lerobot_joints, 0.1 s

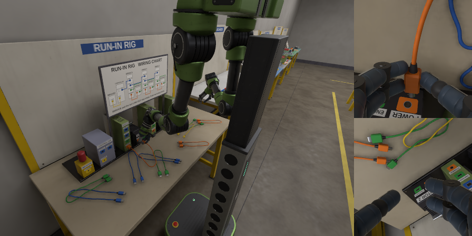R joints 42 -15 125 -20 -86 -100, 345 -450 247, 41 8 -91, 41 87 26, 28, tips 0 -23 146, 12 22 147, -12 22 147. L joints -26 8 69 -35 -86 -54, 500 86 61, 20 -10 -98, -1 99 -10, 12, tips 0 15 145, 12 -14 146, -12 -15 146. Torso joints 821. Base. Camera -253 769 843, 50 -71 -50, -80 -59 5
{"right_j1.pos": 42.4, "right_j2.pos": -15.4, "right_j3.pos": 124.7, "right_j4.pos": -19.9, "right_j5.pos": -86.1, "right_j6.pos": -100.4, "right_grip.pos": 22, "right_thumb_x.pos": 0.0, "right_thumb_y.pos": -23.2, "right_thumb_z.pos": 145.6, "right_index_x.pos": 11.5, "right_index_y.pos": 22.0, "right_index_z.pos": 146.6, "right_middle_x.pos": -11.5, "right_middle_y.pos": 22.1, "right_middle_z.pos": 146.5, "left_j1.pos": -26.0, "left_j2.pos": 8.4, "left_j3.pos": 69.0, "left_j4.pos": -35.0, "left_j5.pos": -86.3, "left_j6.pos": -53.5, "left_grip.pos": 10, "left_thumb_x.pos": 0.0, "left_thumb_y.pos": 15.0, "left_thumb_z.pos": 145.0, "left_index_x.pos": 11.5, "left_index_y.pos": -14.0, "left_index_z.pos": 146.5, "left_middle_x.pos": -11.5, "left_middle_y.pos": -14.8, "left_middle_z.pos": 146.4, "t1.pos": 821.3, "forward.pos": 0.0, "left.pos": 0.0, "turn_left.pos": 0.0}

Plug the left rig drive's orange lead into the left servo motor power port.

{"right_j1.pos": 42.4, "right_j2.pos": -15.4, "right_j3.pos": 124.7, "right_j4.pos": -19.9, "right_j5.pos": -86.1, "right_j6.pos": -100.4, "right_grip.pos": 22, "right_thumb_x.pos": 0.0, "right_thumb_y.pos": -23.2, "right_thumb_z.pos": 146.1, "right_index_x.pos": 11.5, "right_index_y.pos": 22.7, "right_index_z.pos": 147.0, "right_middle_x.pos": -11.5, "right_middle_y.pos": 22.5, "right_middle_z.pos": 146.6, "left_j1.pos": -25.7, "left_j2.pos": 9.2, "left_j3.pos": 67.6, "left_j4.pos": -35.2, "left_j5.pos": -85.2, "left_j6.pos": -54.3, "left_grip.pos": 0, "left_thumb_x.pos": 0.0, "left_thumb_y.pos": 3.8, "left_thumb_z.pos": 140.8, "left_index_x.pos": 11.5, "left_index_y.pos": -4.8, "left_index_z.pos": 143.3, "left_middle_x.pos": -11.5, "left_middle_y.pos": -5.7, "left_middle_z.pos": 143.3, "t1.pos": 821.3, "forward.pos": 0.1, "left.pos": 0.0, "turn_left.pos": 0.0}
